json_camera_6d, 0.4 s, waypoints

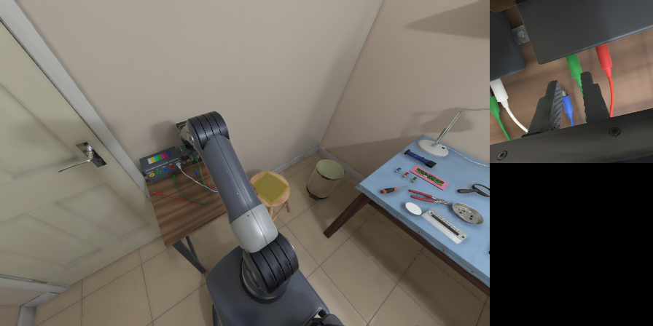R -284 -33 927, -13 49 86, 85 -38 35, 24. Base. Camera 743, 0 -68 -73
{"arm": {"position": [-0.284, -0.033, 0.927], "rotation": [-0.502, -0.783, 0.368, 0.855, -0.385, 0.348], "gripper": 0.024}, "base": [0.000, 0.000, 0.000]}

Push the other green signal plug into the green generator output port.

{"arm": {"position": [-0.394, 0.052, 0.873], "rotation": [-0.451, -0.803, 0.390, 0.884, -0.345, 0.314], "gripper": 0.023}, "base": [0.000, 0.000, 0.000]}
